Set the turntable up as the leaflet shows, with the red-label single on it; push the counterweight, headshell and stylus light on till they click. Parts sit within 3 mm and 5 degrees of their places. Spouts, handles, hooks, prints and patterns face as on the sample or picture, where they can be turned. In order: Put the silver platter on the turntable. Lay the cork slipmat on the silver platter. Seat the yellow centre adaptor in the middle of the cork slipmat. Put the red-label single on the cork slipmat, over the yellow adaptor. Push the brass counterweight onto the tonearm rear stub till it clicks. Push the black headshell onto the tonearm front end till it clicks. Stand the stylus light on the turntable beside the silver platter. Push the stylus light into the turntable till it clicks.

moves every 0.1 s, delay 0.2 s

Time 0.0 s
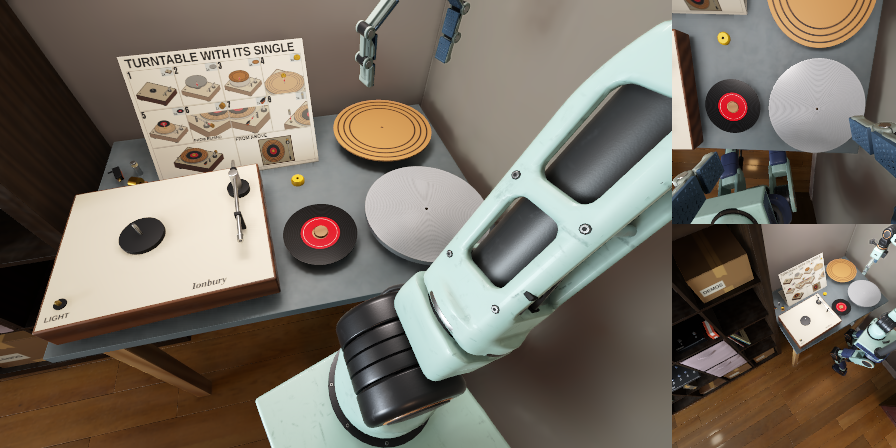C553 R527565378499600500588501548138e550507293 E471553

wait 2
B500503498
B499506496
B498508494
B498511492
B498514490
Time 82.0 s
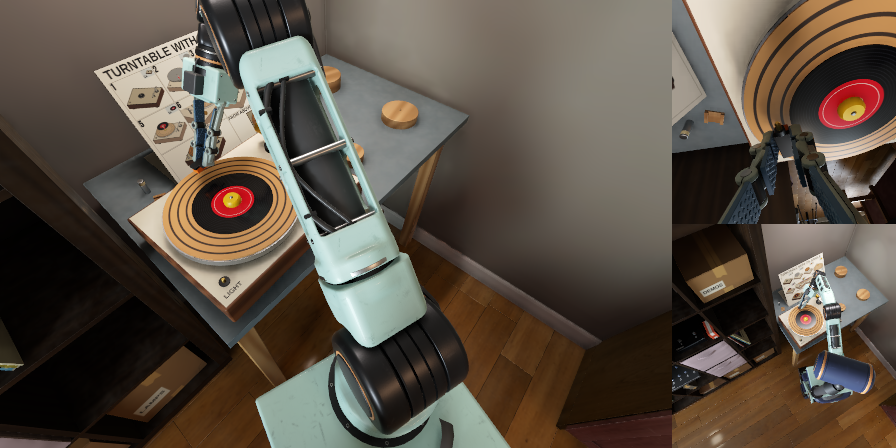C553 R432613387476587456589502455017e481534338 E471553

R555494500500470499500
R556495500499470499500
R555497500499471499500
R555499500500470499500
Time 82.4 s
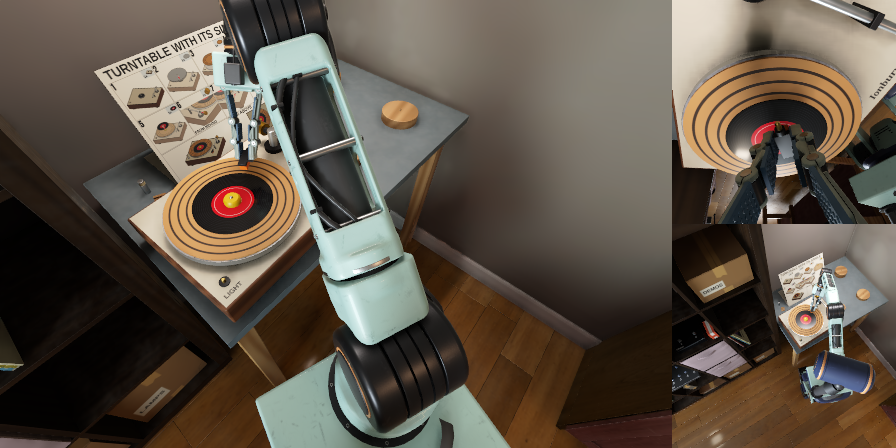C553 R456611387497587451600502497017e485533340 E471553

R554501500500470499500
R554504500500471499500
R552509501500471499500
R548513501500473499500
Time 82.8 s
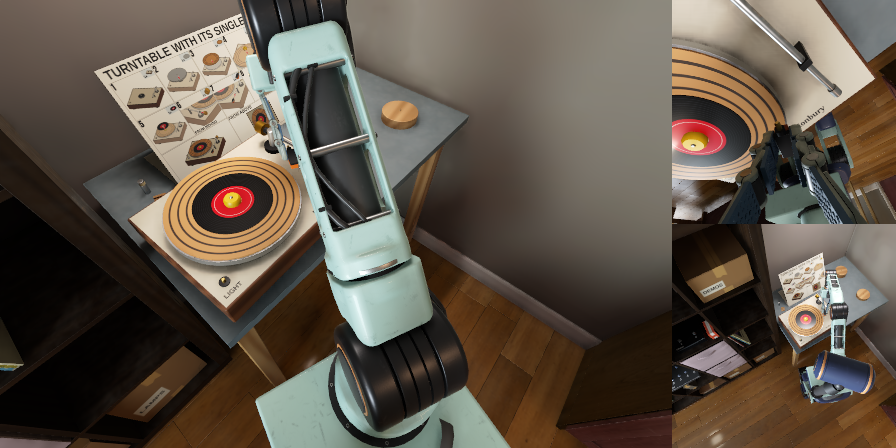C553 R480611386519587455592501540017e490527337 E471553

R540518501500476499500
R530521501501479500500
R517520500501484500500
R508515500500489499500
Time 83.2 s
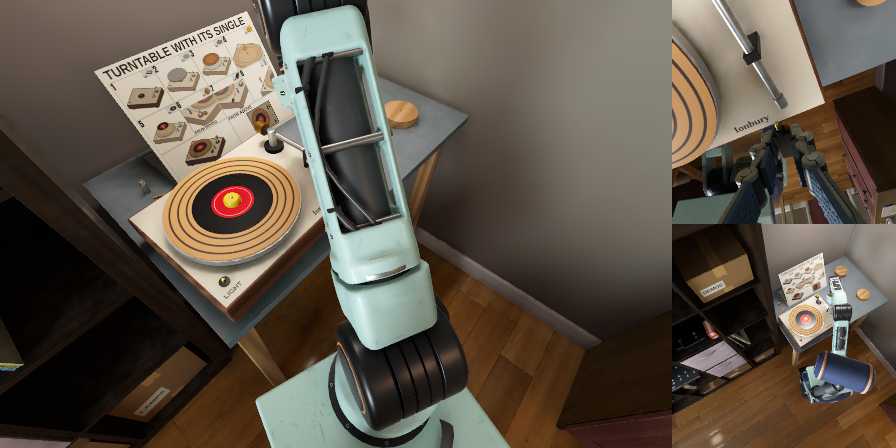C553 R497618387534587465572501570017e493523334 E471553

R503510501500494499500
R501507500500497500500
hold
hold
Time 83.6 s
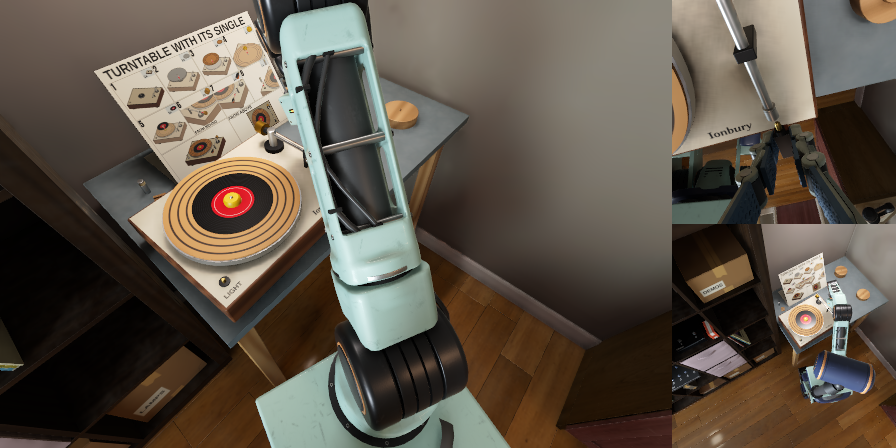C553 R500624387538587469563500577017e492523333 E471553

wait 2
R500500501
R498499502
R496499502
R495499503501500500500
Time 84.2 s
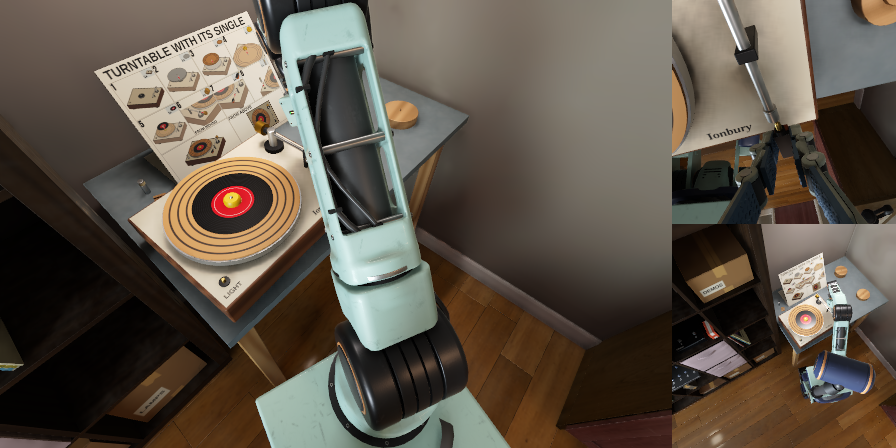C553 R499623387538587469563500578017e492523334 E471553

R495500503
R496500503
R496500503
R496500504
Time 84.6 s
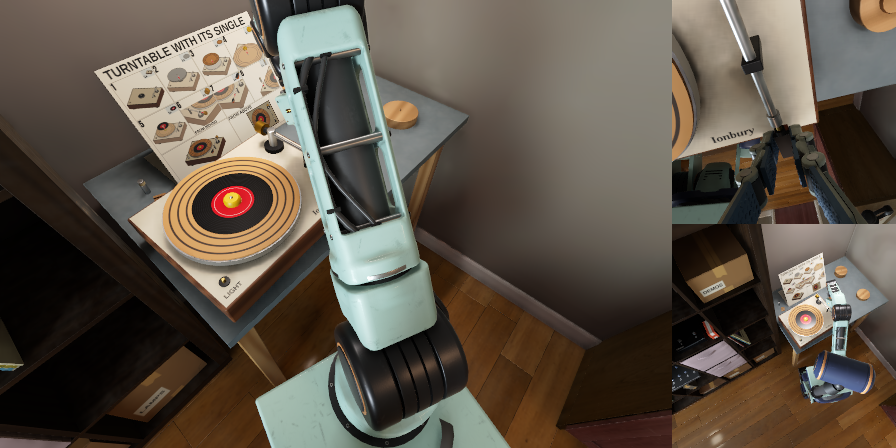C553 R497623388538587470563499578017e492524334 E471553

R496500504
R496500504500500501500
R495500504501500501500
R494500505
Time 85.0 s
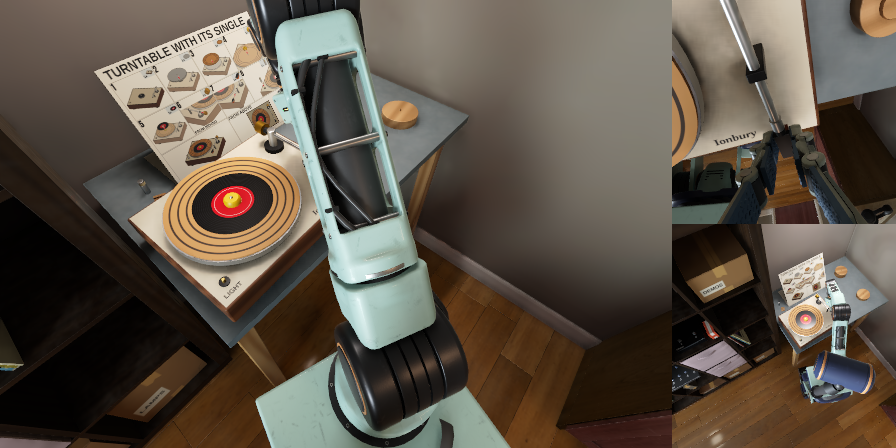C553 R496623389538587469563500577017e491525335 E471553

hold
R494500506502500502500
hold
hold
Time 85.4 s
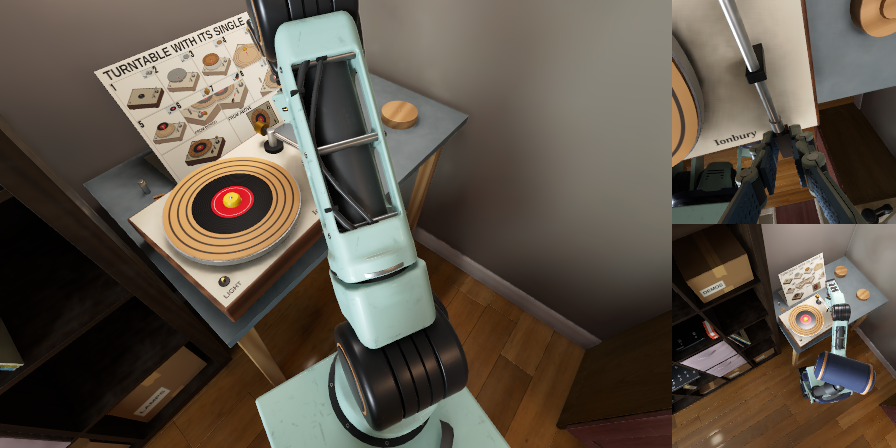C553 R496623390538587469564500577017e491525336 E471553

R493500506
R492500507
R491499508
hold
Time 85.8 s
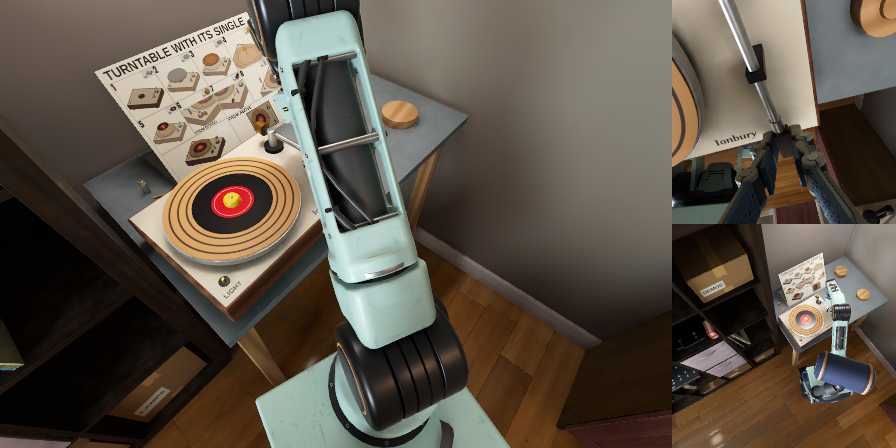C553 R496623390538587469564500577017e490526336 E471553

hold
R494500506
R497500504
R499500502501499501500
R501500500
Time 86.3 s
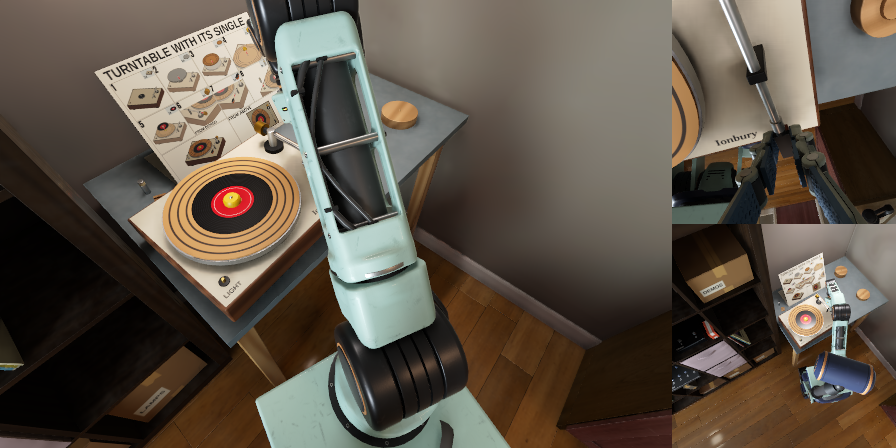C553 R496623390538587469564500577017e491525336 E471553

R502500499
R502500499500500500500
R503500499
R503500499500500500513
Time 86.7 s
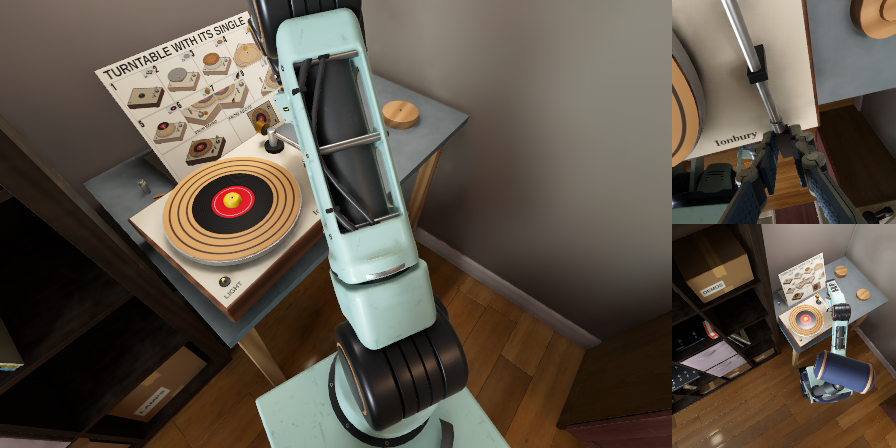C553 R496623389538588470563500578017e491524335 E471553

hold
hold
hold
R500499500
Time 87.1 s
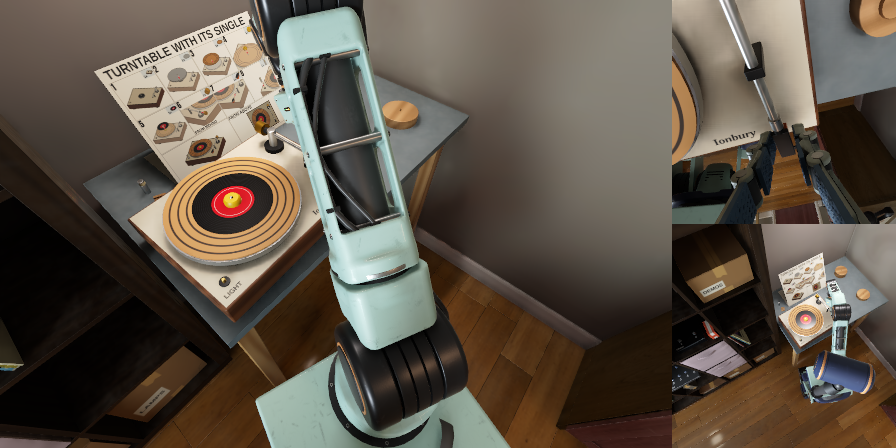C553 R497623389538588470563500577030e491524334 E471553

R500494500
R499488500
R499482500
R499482500
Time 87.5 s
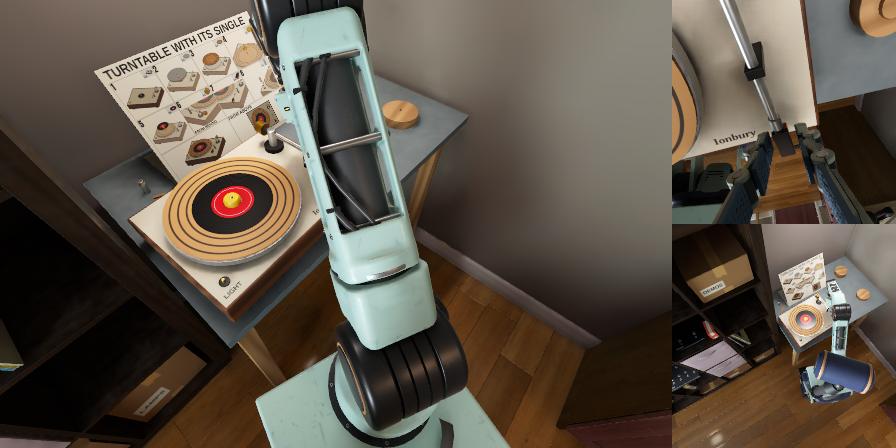C553 R496622389537588470563500578030e492524334 E471553

R499489501
R500495501
R500498500
hold
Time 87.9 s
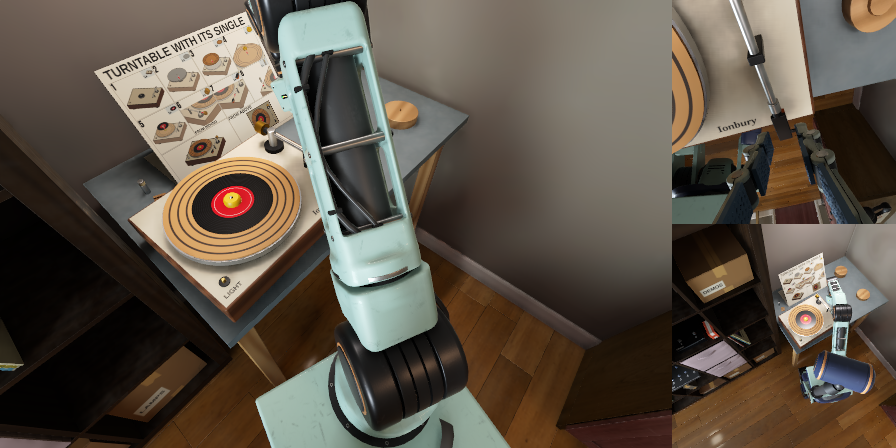C553 R496616389538588470563500578030e492522333 E471553

hold
hold
R494498501501500501500
R485496501502500502500
